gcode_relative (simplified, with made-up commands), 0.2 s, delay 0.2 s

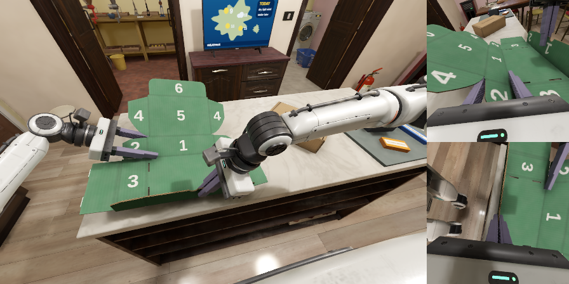R 352 -41 939, 15 45 -88, 99 -1 16, 3. L 544 93 954, 4 -84 -54, -100 0 -7, 61. Base. Head -14 46. Camera 148 -20 1346, 68 -17 -72, -25 -97 0

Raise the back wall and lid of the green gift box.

T1 G91 G1 X0.6 Y4.7 Z-12.3 A-4.4 B-0.2 C0.1 S0.0
T2 G91 G1 X-16.4 Y4.9 Z-16.8 A-2.6 B-5.6 C-0.2 S59.6
